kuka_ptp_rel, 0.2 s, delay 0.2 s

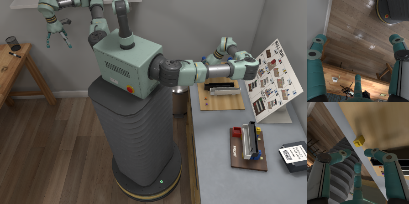R joints 78 48 -95 96 -98 88 -50, 438 -199 93, -28 36 -89, -43 -88 -22, 36, tips 0 -26 146, 22 13 146, -23 13 147. L joints 100 41 72 115 -61 -120 -28, 50 608 279, 0 0 -100, 0 -100 0, 142, tips 0 82 147, 71 -41 147, -71 -41 147. Torso joints 420. Base. Camera -608 -653 1170, 49 42 -77, 58 -81 -7

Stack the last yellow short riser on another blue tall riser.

R: PTP_REL {A1 0.00, A2 -0.04, A3 0.00, A4 -0.05, A5 0.00, A6 0.02, A7 -0.01}
R: GRIP(36.0)
L: PTP_REL {A1 -0.01, A2 -0.02, A3 0.03, A4 -0.04, A5 -0.01, A6 0.02, A7 0.05}
